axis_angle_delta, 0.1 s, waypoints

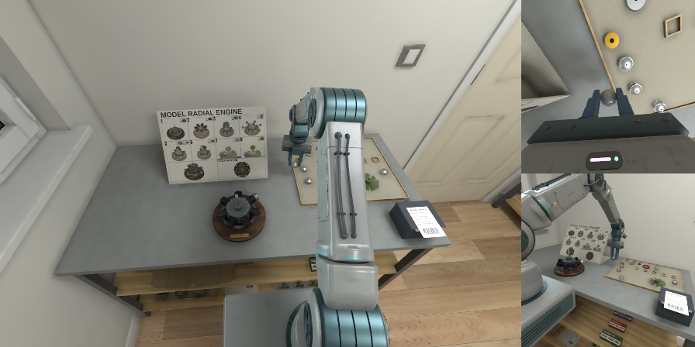R 666 -56 82, -5 1 -100, -27 -96 1, 29. Base. Head -5 48. Camera 2 143 768, 67 -6 -74, -9 -100 0

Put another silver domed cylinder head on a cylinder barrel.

position: -3.1 8.7 0.1; rotation: 0.23 0.89 0.40 12.4; gripper: 0.0
base: 0.0 0.0 0.0
head: 0.6 0.2
